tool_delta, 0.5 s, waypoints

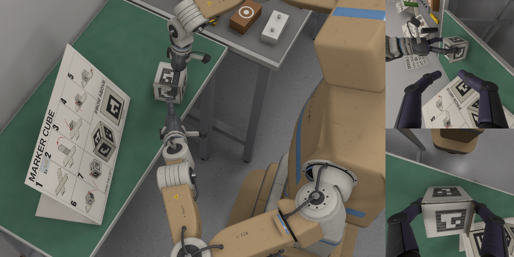R -43 1463 922, -7 99 -12, -23 -13 -96, 85, tips 0 -57 146, 0 45 146. L -66 1364 763, -13 50 86, 0 86 -50, 32, tips 0 25 146, 0 -24 146. Base. Camera 2398, 0 89 46, 100 0 0

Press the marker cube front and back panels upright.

R504508455500500500536t500488500i500525500 L500500500500500500501t500500500i500500500
